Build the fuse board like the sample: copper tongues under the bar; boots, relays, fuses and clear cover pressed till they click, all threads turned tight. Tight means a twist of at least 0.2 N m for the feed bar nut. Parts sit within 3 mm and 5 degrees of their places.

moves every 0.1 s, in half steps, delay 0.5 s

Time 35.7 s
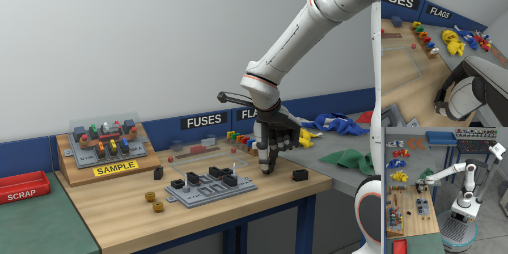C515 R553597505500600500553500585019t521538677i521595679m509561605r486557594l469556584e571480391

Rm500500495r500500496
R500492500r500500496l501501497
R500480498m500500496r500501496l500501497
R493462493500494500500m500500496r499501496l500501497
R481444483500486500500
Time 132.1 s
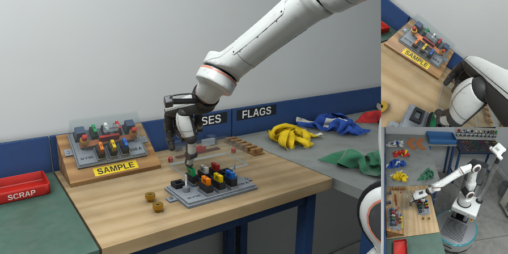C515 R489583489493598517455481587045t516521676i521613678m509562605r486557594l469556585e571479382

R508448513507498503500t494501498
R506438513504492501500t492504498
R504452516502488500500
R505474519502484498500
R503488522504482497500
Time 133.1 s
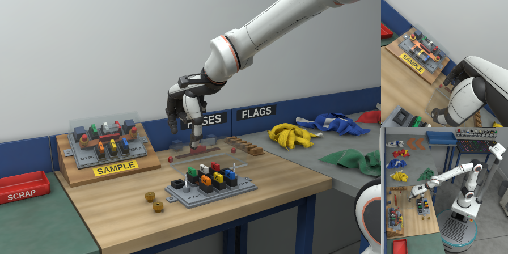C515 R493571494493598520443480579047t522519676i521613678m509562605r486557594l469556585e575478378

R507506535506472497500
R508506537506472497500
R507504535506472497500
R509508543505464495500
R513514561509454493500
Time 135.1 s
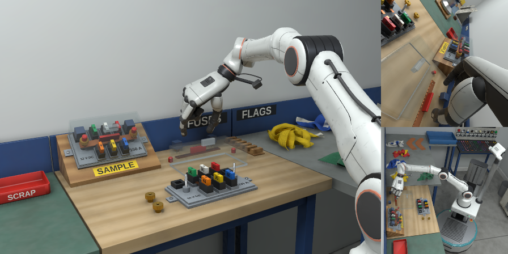C515 R503584548482594528412498452047t522519676i522613678m509562605r486557594l469556585e562519448

hold
hold
R502498498
hold
R499506496502500500500t500505500i500495500
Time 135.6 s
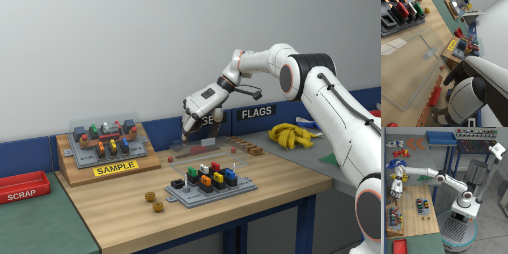C515 R503593551482594528415499448047t522519676i522613678m509562605r486557594l469556585e562528453

R499518496502500502500
R499524496502500502500
R501520496t500504500i500496500
R499510496t500504500i500496500
Rt500504500i500496500
Rt500499500i500496500
Ri500496500
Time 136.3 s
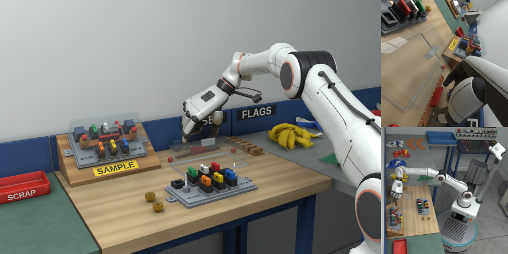C515 R503595551481594529415499448041t522523676i522609678m509562605r486557594l469556585e562527452

Rt500505500m500500499r500500499l501500499
Rt501513498i501490498m500500496r500500496l501500496
Rt501520497i501484497m500500495
Rt501519497i502483497m500500495r500500496l501501496
Rt501520497i502481497m500500495r500500496l501501496
Rm500500496r500500496
R502492498i502481496m500500496r500501496l500501497
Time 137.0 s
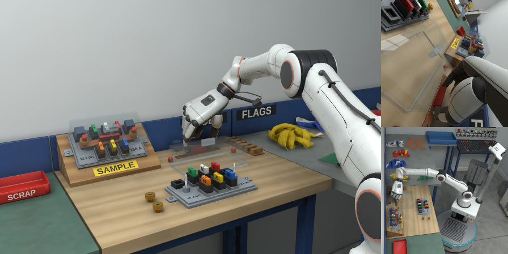C515 R503598550481594530415499448037t521525677i522604678m509562605r486557594l470556585e562526452

R502480498m500500496r500501496l500501497
R501458494m500500496r500501496l500501497
R502434488m500500496r499501496l500501497
R503418467m500501496l500501497
R507412442
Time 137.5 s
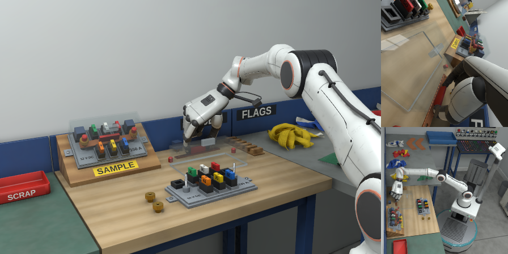C515 R503598550481594530415499448033t521528677i522603678m509562597r486557587l470557579e562526452

R508424420500502500500m500502498r500502498l500501498
R511446409
R511466401
R512476393496500499500
R511478383
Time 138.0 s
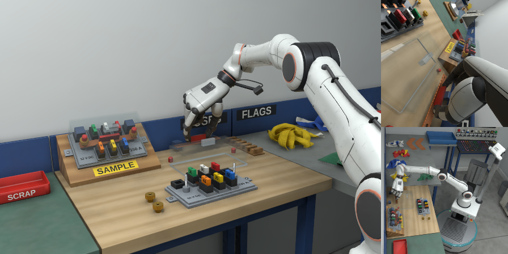C515 R503585547481594530415499448033t521528677i522603678m509562591r486558581l469559574e562520448

R513480383498500498500
R513482383498502498500
R513484387
R511492387
R510508393496500499500
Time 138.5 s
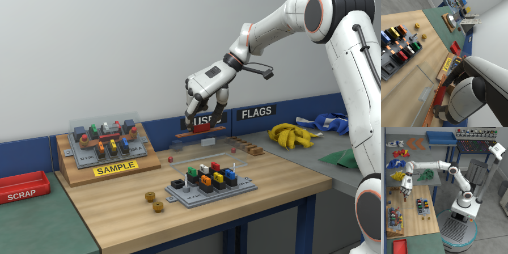C515 R506572523481593531414499449034t521528677i522603678m509564589r486560579l469560572e566495424

R510528405
R507550436
R503558465496500501500
R502546486
R501526496
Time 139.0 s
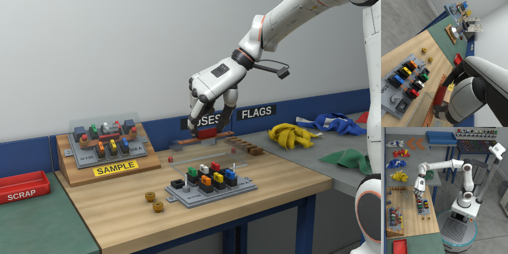C515 R509568489482593531413500451034t521528677i522603678m509564589r486560579l469560572e573480390

hold
hold
hold
hold
R500502500
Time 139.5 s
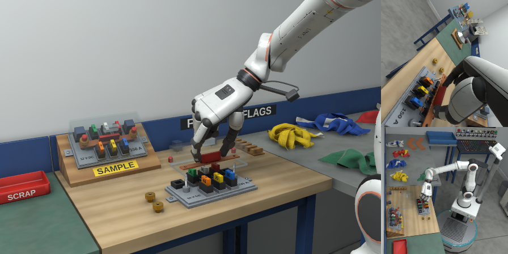C515 R510580477482594530413499451034t521528677i522603678m509564589r486560579l469560572e574479386

R500506500500500498500
R500508498
R500510498
R500512498
R500510500
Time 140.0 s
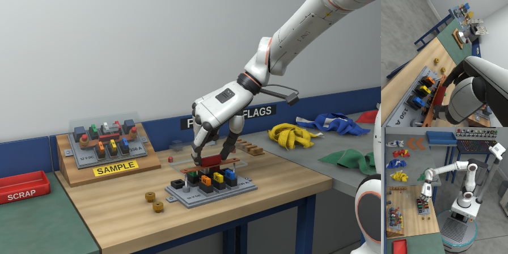C515 R510581477482594529413499451034t521528677i522603678m509564589r486560579l469560572e574479387

hold
R500500498
hold
hold
R502512500
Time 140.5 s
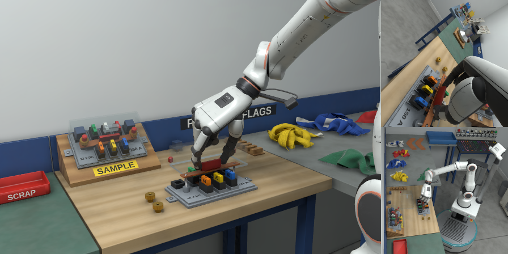C515 R510584477483594529413500451034t521528677i522603678m509564589r486560579l469560572e573479388

R502524500
R500530498
R500526498
R500514498
hold
hold
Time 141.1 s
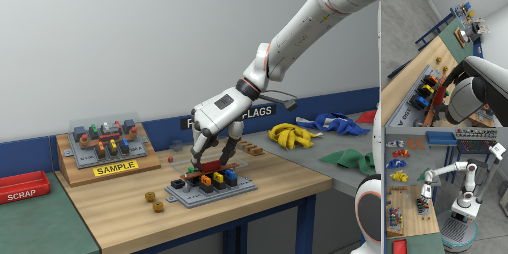C515 R510586477483594529413500451034t521528677i522603678m509564589r486560579l469560572e573480389

R500500500t501515498i501486498r500501500
Rt500505499i500495499
Rt500499500i500501500r500499500
Rt500499500i500501500r500499500
Rt500498500i500502500
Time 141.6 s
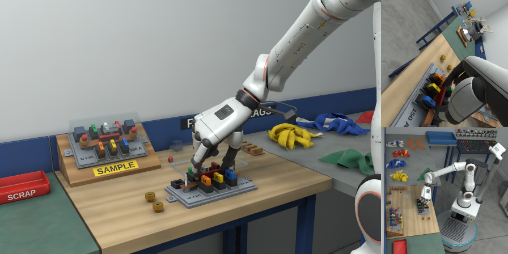C515 R510591477483594529413500451035t521527677i521603678m509564589r486560579l469560572e572480391

Rt500498500i500502500
Rt500495500i500505500m500499503r500500502l500499502
Rt500496500m500499508r500497504
Rt500498500m500499508r500498508l501497507
Rm500500509r500499506l501498504
Rm500499508r500500504l501498508
Rt500501500m500499507r500500503
R502496498l501499506
R502488498m500500502r500500503
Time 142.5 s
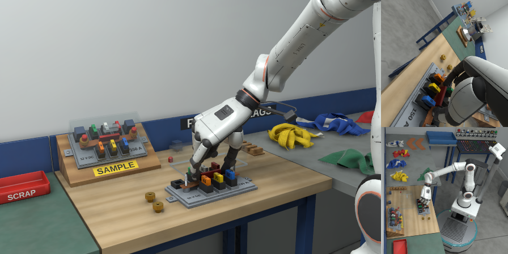C515 R510591477483594529413500451043t521521677i521610678m509563594r486558582l468558574e572480391

R500476498r500500503
R500458500r499500503
R500446500r499500503
R500454498
R500468498r500500501
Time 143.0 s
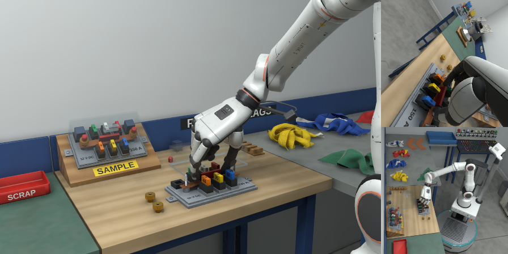C515 R510590477483594529413500451042t521522677i521610678m509562605r486557590l470555584e573480391

R500484500
hold
hold
R500500498
Rt500496501i501506501m500500506
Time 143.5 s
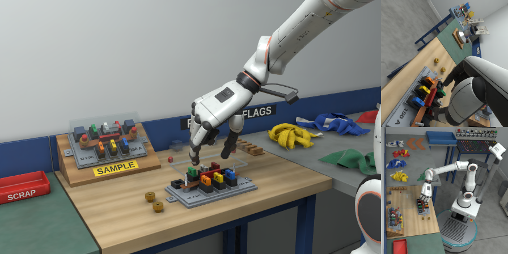C515 R510580476483594530413500451042t521522677i521610678m509562605r486557594l470555585e574479387

Rt500485501i504518502m498507531
Rt500472500i507530500m498539561
Rt500468498i506527499m500572562
Rt500477497i507518497m502571537
Ri506509498m501550510
Rm501523501
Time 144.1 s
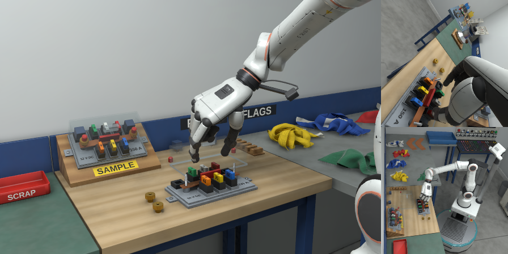C515 R510579476483594529413500451044t521522677i522612678m509562607r486557594l470555585e574479386

hold
hold
hold
hold
hold
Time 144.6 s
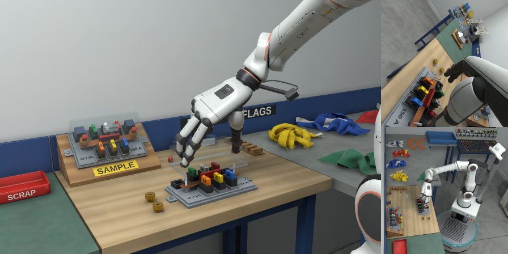C515 R510579476483594529413500451136t521485675i533648677m509643678r486557594l470555585e574479386

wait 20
R500494498t500508501i500494501m500497499
R498490498498500500500t500514501i500488501m500492499
R497488496t500516501i500486501m500489500
R495490497498502500500t500514500i500488500m500487500
R488488490496506501500t500514500i500489500m500487500
R481490485494510501500t500515500i500489500m500488500
R479490481494512499500t500515500i500488500m500488500
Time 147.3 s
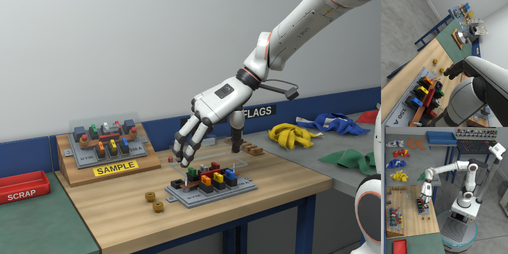C515 R510578476483594529413500451135t521489676i534645678m509647678r486557594l470555585e574479386

R479492479492512499500t500513500i500488500m500488500
R472498474490516500500t500510500i500488500m500488500
R465506471488518500500t500508500i500488500m500488500
R463508467488518500500t500508500i500488500m500488500
R463508467490520500500t500508500i500488500m500488500
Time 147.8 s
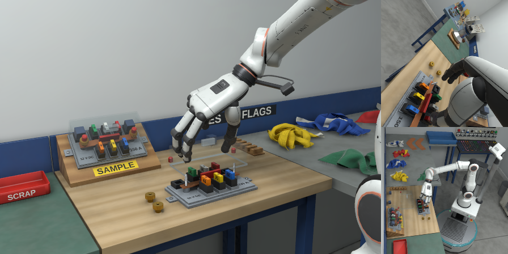C515 R507575474485595526410497456091t521514676i534624678m509627678r486557594l470555585e574479384

R465510467490520500500t500508500i500487500m500488500
R463514467488522500500t500508500i500494500m500488500
R463514469490520500500t500502500i500495500m500495500
R463516467490520498500t500502500m500495500
R465516469490520498500t500499500i500499500m501500500
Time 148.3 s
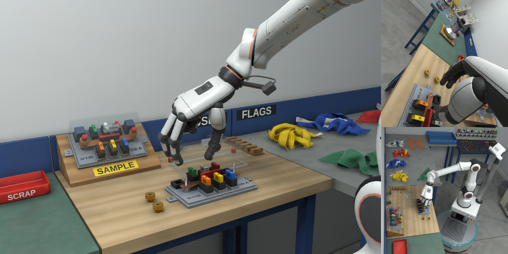C515 R498576466490598518404495471056t521529676i534605678m509608678r486557594l470555585e574479381

R467520471492518499500t500504499i500497499m500497499r500500499l500500499
R467522471492518499500t500501500i500499500m500499500r500501500l500501500
R470522472491516497500t500503500i500498500r500500499
R477522479494512499500t501509498i499496499m500496499r500501497l501501497
R483524484496510499500t500501500i500501500m500500501r500500501l500499500
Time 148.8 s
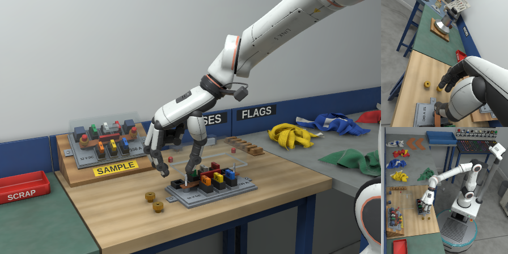C515 R488581457496600508400496492037t521536676i534594678m509595678r486557594l470555585e575479379

R488524488498508498500m500501500r500500501
R488524490498506500500
R493520495m500501500
R498514498
R502510498500500500500
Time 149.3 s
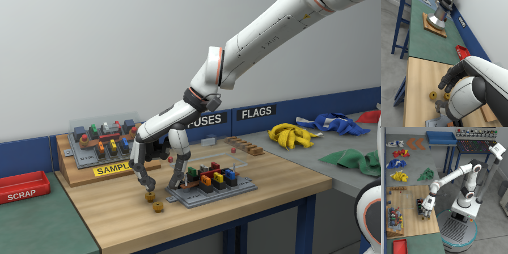C515 R480587450499600501400499507027t522543675i533590677m509592677r486558592l470556583e573479380

R502508498
hold
hold
hold
hold
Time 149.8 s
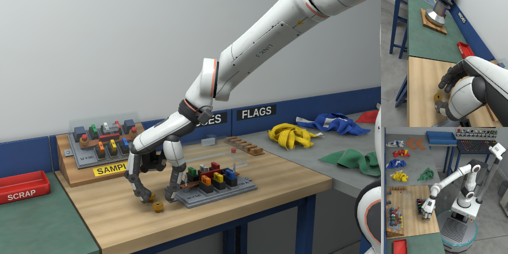C515 R478593448500600499401500511033t521539676i534594678m509594678r486557593l469555585e571479382

hold
R500512500t500504500i500495500m500495500
R500522500
R502524500i500495500m500495500
R502516500t500503500i500495500m500495500
R500506500t500503500i500495500m500495500
Ri500494500m500495500
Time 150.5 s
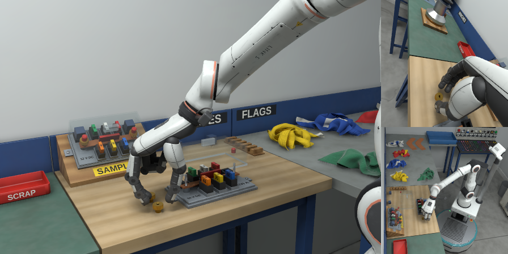C515 R478594448500600499401500511033t521539676i534594678m509594678r486557593l469555585e571479382

Rt500500501i500494500m500495500
Ri500499500m500499500
Rt500506499i499499499m500499499r500500499l501501499
Rt501512496i499498498m500498498r500500496l501501496
Rt501514496i499495498m500495498
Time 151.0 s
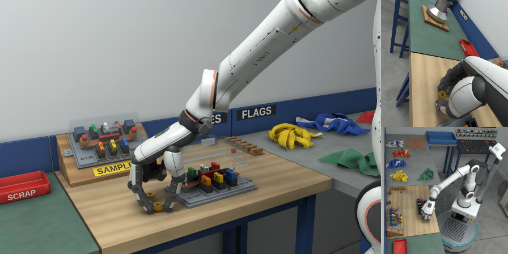C515 R478599448500600499401500511020t522544676i534586678m509586678r486557593l469555585e569479385

Rt501511497i499494498m500495498r500500496l501501496
Rt501511497i499492498m500493497r500500496l501501496
Rr500500496
R502488500r500501496l500501497
R504472501500502500500m499494498r500501496l500501497
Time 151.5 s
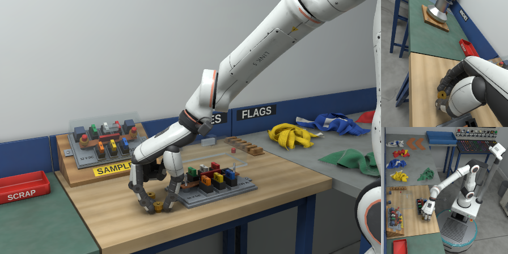C515 R478599448500600499401500511017t522546677i534584678m509584678r486557592l470556583e569479384

R514452510500506500500
R530440522500512500500r500501496l500501497
R553440541500524500500
R573446558500532498500
R585458568500536498500r499502498l500501499
